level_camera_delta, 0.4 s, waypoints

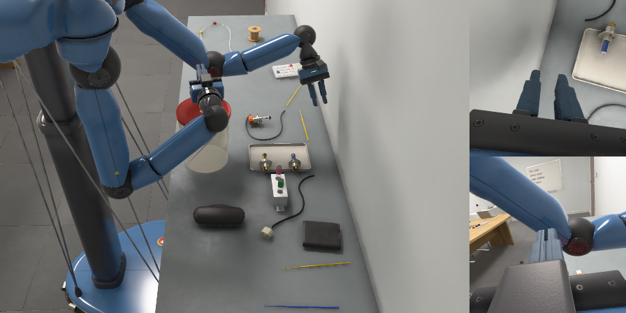R -107 740 1251, -23 -12 97, 97 0 23, 3. L 289 910 1330, 27 88 -40, -96 24 -12, 23. Base. Camera 1096, 0 66 75, 100 0 0

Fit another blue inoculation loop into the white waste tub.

R499563508476500495497 L500500500 B500500500
